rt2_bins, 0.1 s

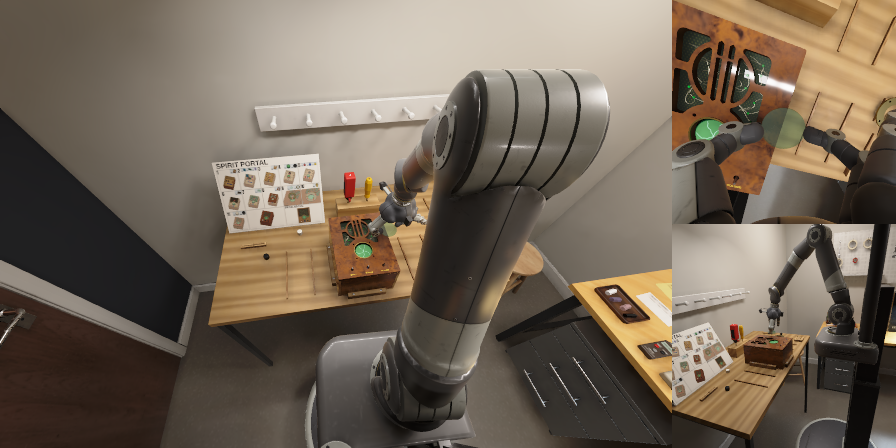R 518 -86 166, 16 1 -99, 31 -95 4, 49, tips 0 -38 161, 30 126 156, 0 34 161, -30 126 156. Base. Head -5 50. Camera 17 149 823, 63 -6 -77, -9 -100 0

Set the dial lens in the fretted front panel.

0 118 144 130 127 130 129 199 128 128 128 128 128 128 128 128 128 128 128 128 128 128 128 128 128
